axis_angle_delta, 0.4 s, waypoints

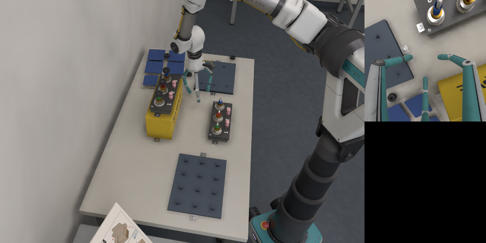R 265 -557 30, -9 12 -99, 99 13 -8, 80, tips 0 -46 200, 40 23 200, -40 24 199. Base. Camera 743 461 1063, -25 -63 -74, -94 35 2

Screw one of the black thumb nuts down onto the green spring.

position: 1.2 -1.5 1.2; rotation: 0.96 0.12 -0.25 0.1; gripper: 8.0; thumb: 0.0 0.0 0.0; index: -0.1 0.0 0.0; middle: 0.0 0.1 0.0
base: 0.0 0.0 0.0
